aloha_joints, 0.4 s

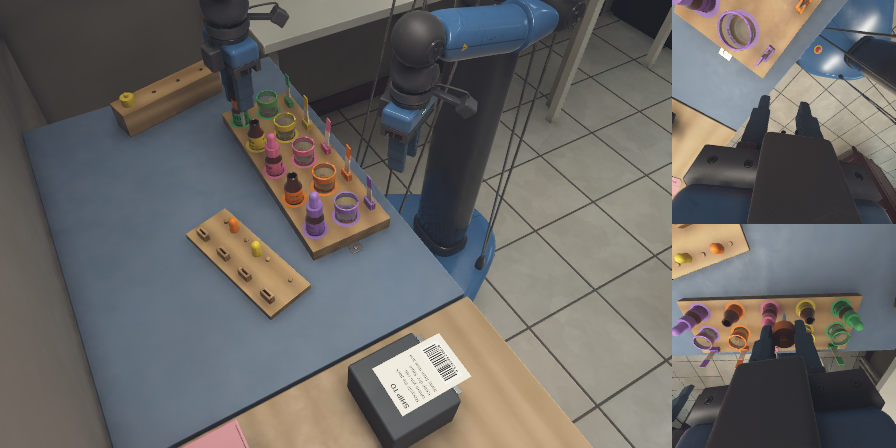R joints -32 17 97 0 -115 23, 461 18 195, 0 -1 -100, 15 -99 1, 27. L joints 7 -28 133 0 -105 -69, 260 239 144, 0 0 -100, -88 -48 0, 35. Torso joints 833. Base. Camera 695 776 792, -31 -55 -77, -87 49 0
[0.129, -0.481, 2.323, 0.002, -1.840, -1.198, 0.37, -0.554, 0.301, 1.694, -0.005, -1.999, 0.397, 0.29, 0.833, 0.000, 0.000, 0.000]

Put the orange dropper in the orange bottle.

[0.129, -0.480, 2.323, 0.003, -1.840, -1.198, 0.37, -0.740, 0.374, 1.526, -0.006, -1.898, 0.313, 0.15, 0.832, 0.000, 0.000, 0.000]
